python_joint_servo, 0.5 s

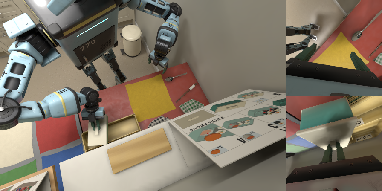R joints 120 43 -133 129 -139 87 -46, 450 -295 151, 56 -42 -72, 59 81 -1, 15. L joints 66 53 -59 124 70 -100 -18, 375 241 133, 0 -2 -100, 99 16 0, 110. Torso joints 483. Base. Camera 666 -180 964, -22 24 -94, 66 75 4
right.servo_j([2.091, 0.753, -2.315, 2.256, -2.433, 1.515, -0.809])
right.gripper.move(0.015)
left.servo_j([1.146, 0.926, -1.024, 2.171, 1.220, -1.741, -0.312])
left.gripper.move(0.110)
torso.move(0.483)
base.move(0.000, 0.000, 0.000)

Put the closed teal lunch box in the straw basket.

right.servo_j([1.998, 1.013, -2.191, 2.137, -2.612, 1.235, -1.266])
right.gripper.move(0.000)
left.servo_j([1.144, 0.927, -1.025, 2.168, 1.219, -1.738, -0.315])
torso.move(0.484)
